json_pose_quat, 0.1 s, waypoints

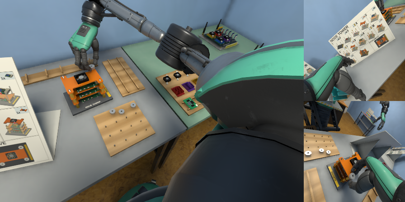R 567 -242 121, -1 3 -100, -34 94 3, 27, tips 15 26 124, 23 67 125, 6 68 125, -10 40 65, -22 40 58. L 383 372 213, 0 0 -100, -88 48 0, 96, tips 15 12 123, 21 -106 124, 4 -106 125, -13 -107 122, -28 -104 102. Base. Head -46 46. Camera 112 -58 483, 38 -50 -78, -71 -70 9
{"right": {"position": [0.567, -0.242, 0.121], "rotation": [0.002, 0.175, -0.984, -0.015], "gripper": 0.027, "thumb": [0.015, 0.026, 0.124], "index": [0.023, 0.067, 0.125], "middle": [0.006, 0.068, 0.125], "ring": [-0.010, 0.040, 0.065], "little": [-0.022, 0.040, 0.058]}, "left": {"position": [0.383, 0.372, 0.213], "rotation": [0.001, 0.512, -0.859, -0.002], "gripper": 0.096, "thumb": [0.015, 0.012, 0.123], "index": [0.021, -0.106, 0.124], "middle": [0.004, -0.106, 0.125], "ring": [-0.013, -0.107, 0.122], "little": [-0.028, -0.104, 0.102]}, "base": [0.000, 0.000, 0.000], "head": [-0.799, 0.804]}

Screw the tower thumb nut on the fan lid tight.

{"right": {"position": [0.565, -0.242, 0.120], "rotation": [0.007, 0.248, -0.969, -0.012], "gripper": 0.026, "thumb": [0.014, 0.027, 0.124], "middle": [0.006, 0.067, 0.125]}, "left": {"position": [0.384, 0.371, 0.214], "rotation": [-0.003, 0.512, -0.859, -0.001]}, "base": [0.000, 0.000, -0.001], "head": [-0.796, 0.803]}
